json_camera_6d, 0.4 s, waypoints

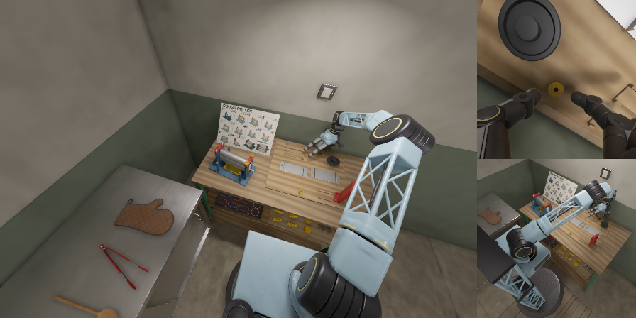R 603 -64 1145, -2 62 78, -96 20 -18, 44, tips 0 -35 176, 30 124 157, 0 33 178, -30 124 157. Base. Head 17 52. Camera 1775, 1 -62 -79
{"arm": {"position": [0.603, -0.064, 1.145], "rotation": [0.272, 0.758, -0.593, -0.962, 0.202, -0.182], "gripper": 0.044, "thumb": [0.000, -0.035, 0.176], "index": [0.030, 0.124, 0.157], "middle": [0.000, 0.033, 0.178], "ring": [-0.030, 0.124, 0.157]}, "base": [0.000, 0.000, 0.000], "head": [0.289, 0.901]}

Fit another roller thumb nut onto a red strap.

{"arm": {"position": [0.602, -0.046, 1.172], "rotation": [0.272, 0.757, -0.595, -0.962, 0.208, -0.176], "gripper": 0.044, "thumb": [0.000, -0.035, 0.175], "index": [0.030, 0.124, 0.158], "middle": [0.000, 0.033, 0.177], "ring": [-0.030, 0.124, 0.158]}, "base": [0.000, 0.000, 0.000], "head": [0.287, 0.901]}
